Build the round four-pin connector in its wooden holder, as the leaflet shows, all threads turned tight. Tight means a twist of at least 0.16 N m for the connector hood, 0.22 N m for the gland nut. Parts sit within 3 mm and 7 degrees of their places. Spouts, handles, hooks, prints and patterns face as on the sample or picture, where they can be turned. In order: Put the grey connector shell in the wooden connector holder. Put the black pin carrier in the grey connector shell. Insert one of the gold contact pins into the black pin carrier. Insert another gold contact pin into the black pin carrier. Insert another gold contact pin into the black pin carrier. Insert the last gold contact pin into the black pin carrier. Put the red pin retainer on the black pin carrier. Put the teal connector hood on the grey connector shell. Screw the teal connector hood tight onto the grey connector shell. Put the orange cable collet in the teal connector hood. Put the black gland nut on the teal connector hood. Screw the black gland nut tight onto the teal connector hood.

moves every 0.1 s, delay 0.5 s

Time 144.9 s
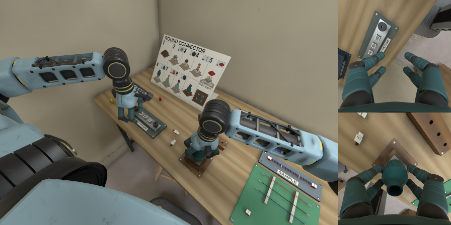C550 R529621302500600500598500521053t519466631i519535631m481534631r481466631e596567263 L465603332500600500483500401040t518528631i519472631m481472631r481528631e395545301

R501500499500423500500
R500500499500424500500
R500499499501424500500
R500499499501424500500
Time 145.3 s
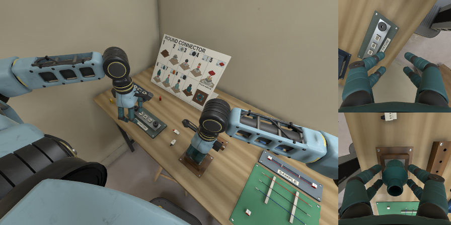C550 R529620302500600500550500587053t519466631i519535631m481535631r481465631e596564264 L465602332500600500483500401040t518528631i519472631m481472631r481528631e395545301

R501500498500423500500e500493501
R501500498500423500500
R500500499500436500500
R500499499500459500500
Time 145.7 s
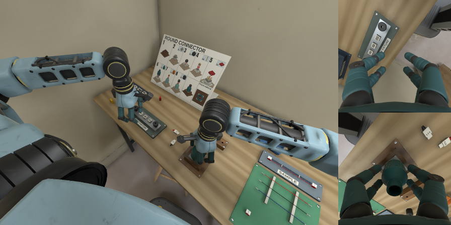C550 R529621302500600500467500594053t519466631i519534631m481535631r481465631e596562264 L465602332500600500483500401040t518528631i519472631m481472631r481528631e395545301

hold
hold
hold
hold
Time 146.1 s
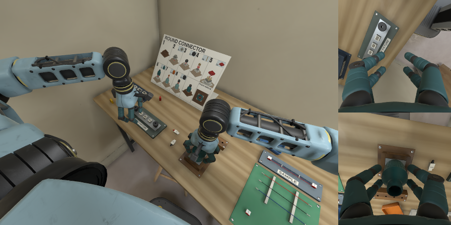C550 R529621302499600500408500539053t519466631i519534631m481535631r481465631e596560264 L465602332500600500483500401040t518528631i519472631m481472631r481528631e395545301

Rt500505500i500495500m500495500r500505500
hold
Rt500505500i500495500r500505500
Rt500505500i500495500m500495500r500505500
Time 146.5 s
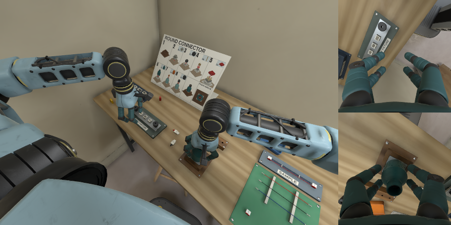C550 R529621302500600500403500523053t519466631i519534631m481535631r481465631e596560264 L465602332500600500483500401040t518528631i519472631m481472631r481528631e395545301

Rt500505500i500495500m500495500r500505500
Rt500502500i500495500r500505500
Ri500499500m500499500r500501500
Rt500509498i500487497m500487497r500513497
Rt500517495i500475492m500475493r500525492
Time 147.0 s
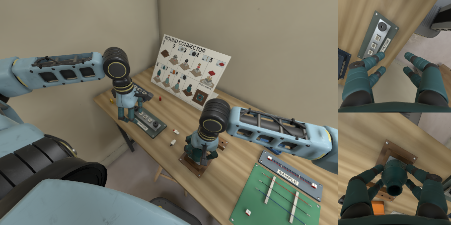C550 R529621302500600500403500523042t519471631i519530631m481530631r481470631e596560264 L465602332500600500483500401040t518528631i519472631m481472631r481528631e395545301

Rt500523491i500467486m500467487r500533486
Rr500532487
Rt499520493
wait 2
R500500499500521500500
R500501499500542500500
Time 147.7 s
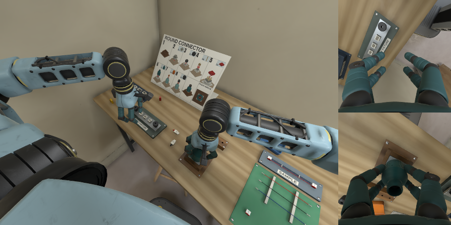C550 R529621302500600500403500523035t520475630i519526631m481526631r481474631e596560264 L465602332500600500483500401040t518528631i519472631m481472631r481528631e395545301

R500501499500559500500e501503499
R500501499500566500500
R500501499500568500500
R500501499500567500500
R500501499500557500500
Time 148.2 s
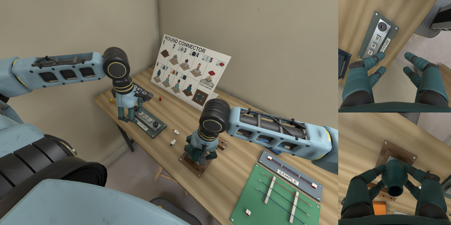C550 R529621302500600500408500540035t519475630i519526631m481526631r481474631e596561264 L465602332500600500483500401040t518528631i519472631m481472631r481528631e395545301

R500501499500546500500e501503499
R500500499500537501500
R500500499500533501500
R500500499500532501500
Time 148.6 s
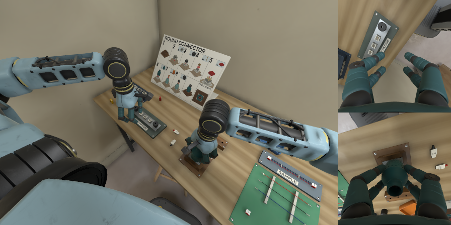C550 R529621302500600500459500591035t519475630i519526631m481526631r481474631e596562264 L465603332500600500483500401040t518528631i519472631m481472631r481528631e395545301

R500500499500531500500
R500501499500531500500
R500501499500531500500
R500501499500531500500
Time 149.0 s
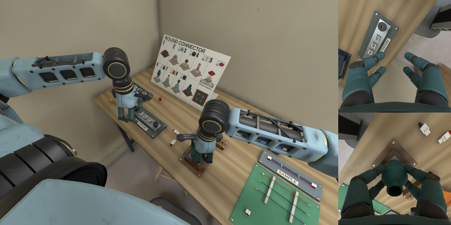C550 R529621302500600500506500600035t519475630i519526631m481526631r481474631e596563264 L464603332500600500483500401040t518528631i519472631m481472631r481528631e395545301

R500500499500530501500e500500500
R500500499500525501500
R500500499500519501500
R500500499500497500500
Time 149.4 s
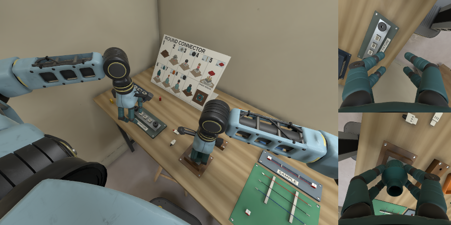C550 R529621302500600501540499592035t519475630i519526631m481526631r481474631e596564264 L464603332500600500483500401040t518528631i519472631m481472631r481528631e395545302

hold
hold
hold
hold
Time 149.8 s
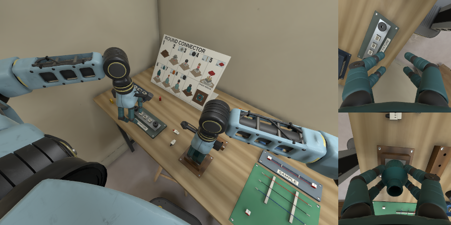C550 R529621302500600500563500578035t519475630i519525631m481527631r481475630e596564264 L464602332500600500483500401040t518528631i519472631m481472631r481528631e395545301

Rt499515496i500476492m500476492r500524492
Rt500505499i500492498m500492498r500508498
Rt500499500i500501500m500501500r500499500
Rt500497500i500503500m500503500r500497500
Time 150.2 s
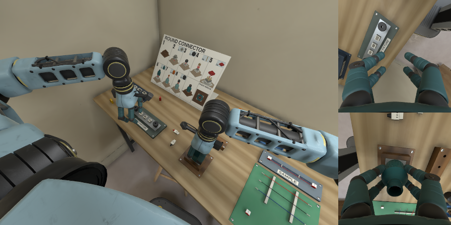C550 R529621302500600500558500582036t519474630i519527631m481527631r481473631e596564264 L464602332500600500483500401040t518528631i519472631m481472631r481528631e395545301

Rt500495500i500505500m500505500r500495500
Rt500492500i500507500m500507500r500493500
Ri500507500m500507500r500492500
Ri500504500m500504500r500496500
Rm500501500
Rt499500500
Rt499500500
Rt499500500
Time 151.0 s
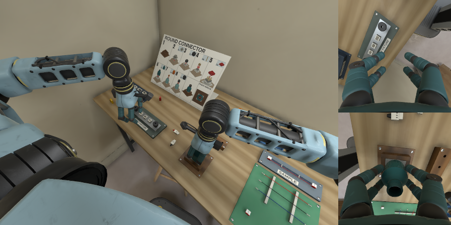C550 R529621302500600500558500582048t519468630i519532631m481532631r481468631e596564264 L465602332500600500483500401040t518528631i519472631m481472631r481528631e395545301

Rt500500501
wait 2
R501487499
R501473499
R501456498
R500447498
R500449498
R500459499
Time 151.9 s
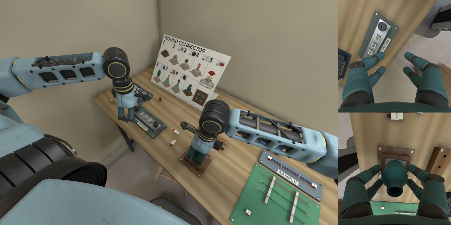C550 R529621302500600500558500582053t519465631i519534631m481535631r481465631e596564264 L465602332500600500483500401040t518528631i519472631m481472631r481528631e395545301

R500474499
hold
hold
hold
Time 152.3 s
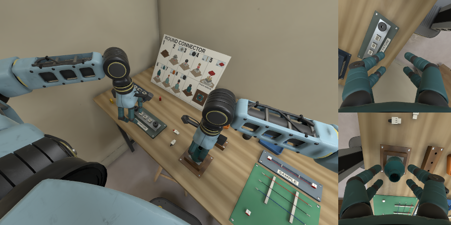C550 R529608302500600501558500582053t519465631i519534631m481535631r481465631e596558264 L465602332500600500483500401040t518528631i519472631m481472631r481528631e395545301

hold
B500500501
B500499507
B499496519
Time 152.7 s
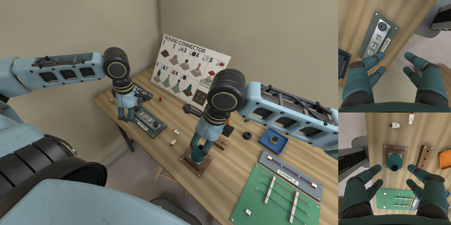C550 R529599302500600501558500582053t519465631i519535631m481535631r481465631e596555265 L465602332500600500483500401040t518528631i519472631m481472631r481528631e395545301

B499493533
B499490546
B499488556
B499487565
B499486571
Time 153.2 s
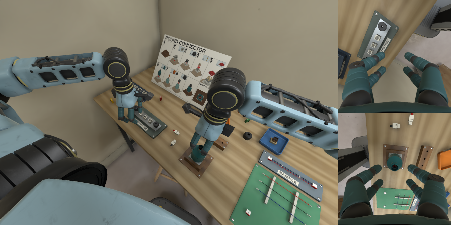C550 R529599302500600500558500582053t519465631i519535631m481535631r481465631e595555266 L465602332500600500483500401040t518528631i519472631m481472631r481528631e394545300

B499485575
B498484576
R501499498 B498485575
B499486570
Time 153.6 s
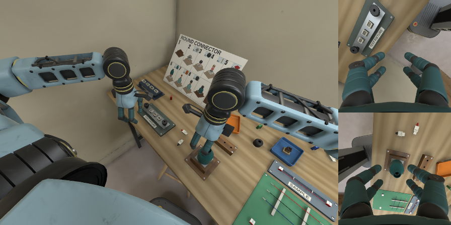C550 R529599302500600500558500582053t519465631i519535631m481535631r481465631e595555267 L465602332500600500483500401040t518528631i519472631m481472631r481528631e393545298

B499487563
B499489554
B499491543
B499494530
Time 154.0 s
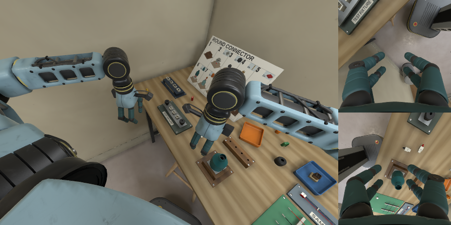C550 R529599302500600500558500582053t519465631i519535631m481535631r481465631e595555267 L465603332500600500483500401040t518528631i519472631m481472631r481528631e393545298

B499497516
hold
hold
hold
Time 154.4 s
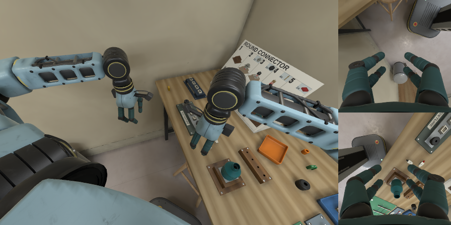C550 R529599302500600500558500582053t519465631i519535631m481535631r481465631e595555266 L465602332500600500483500401040t518528631i519472631m481472631r481528631e394545300

hold
hold
R507500498500502500500t500505500i500495500m500495500r500505500
R517502498500505500500
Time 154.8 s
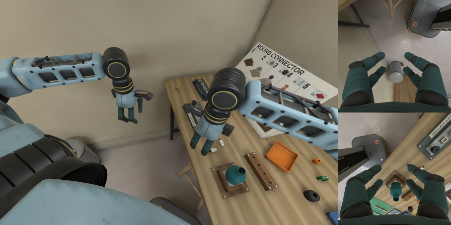C550 R529599302500600500558500582053t519465631i519534631m481535631r481465631e596555265 L465602332500600500483500401040t518528631i519472631m481472631r481528631e395545301

R535505497500511500500t500505499
R552507495500517500500t500501500i500499500m500499500r500501500
R567509494500522500500t500506499i500491499m500491499r500509499
R576510494500524500500t500502500i500498500m500498500r500503500
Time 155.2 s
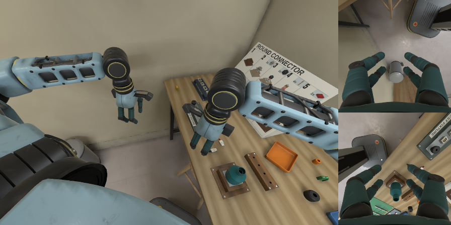C550 R530599302500600500558500582053t519465631i519534631m481535631r481465631e596555265 L465602332500600500483500401040t518528631i519472631m481472631r481528631e395545301

R580511494500526500500t500508499i500488498m500488498r500512498
R582511493500526499500t500499501i500502501m500501501r500499501e533503448
R582512493500527499500e527500450
R583512493500527499500i500505501m500505501r500495501
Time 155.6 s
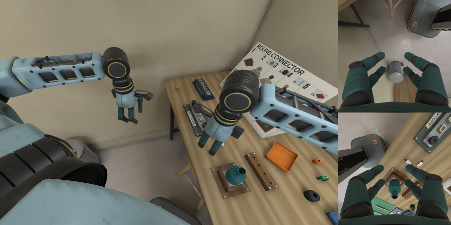C550 R541601301500600500568500574044t519470631i519530631m481531631r481469631e606557256 L465602332500600500483500401040t518528631i519472631m481472631r481528631e395545301

R583512493500527499500t500498500
R583512493500527499500
R583511493500527499500
R583511493500527499500
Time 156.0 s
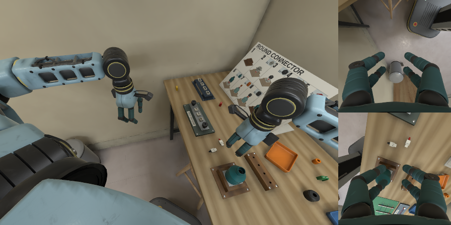C550 R566604300499600501586500551033t519475631i519524630m481524630r481476630e617558240 L464602332500600500483500401040t518528631i519472631m481472631r481528631e394545301

R583511494500527499500
R583511494500526499500
R583512494500526499500e501500492
R582512494500526499500e500500499
